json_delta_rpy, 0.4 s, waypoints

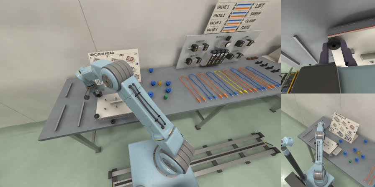R 539 398 81, 0 0 -100, -3 -100 0, 29. Base. Camera 17 168 624, 65 -14 -75, -21 -98 0

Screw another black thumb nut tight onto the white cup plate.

{"arm": {"position": {"x": 10.2, "y": -4.0, "z": -1.1}, "rotation": {"roll": -0.2, "pitch": 0.6, "yaw": -49.4}, "grip": 0.29}, "base": {"forward": 0.0, "left": 0.2, "turn_left": 0.0}}
